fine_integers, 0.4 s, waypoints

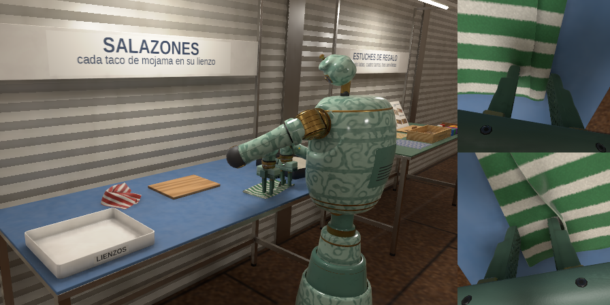R 361 -48 23, -6 -1 -100, 100 2 -6, 32. L 335 127 27, -2 0 -100, -100 -2 2, 32. Base. Camera -795 1474 643, 70 -67 -24, -69 -73 2
36101,-4813,2283,-21780,-22145,716,3224,33464,12745,2740,22378,-21845,-220,3227,0,0,0

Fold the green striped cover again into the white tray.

36101,-4827,2279,-21781,-22146,717,3224,32046,12711,2694,22517,-21952,-5,3227,2,-16,-3
